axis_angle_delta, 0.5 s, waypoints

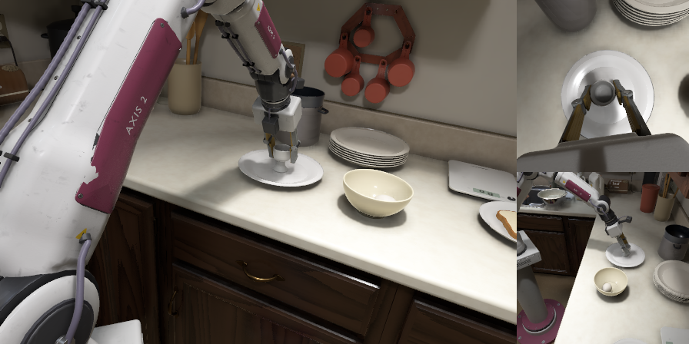R 514 -488 54, 36 -35 -86, -70 -71 0, 47. Camera -266 -109 413, 83 -34 -44, -33 -94 9

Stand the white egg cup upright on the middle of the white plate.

position: 0.0 0.0 -0.1; rotation: 0.61 0.75 0.27 0.1; gripper: 8.3
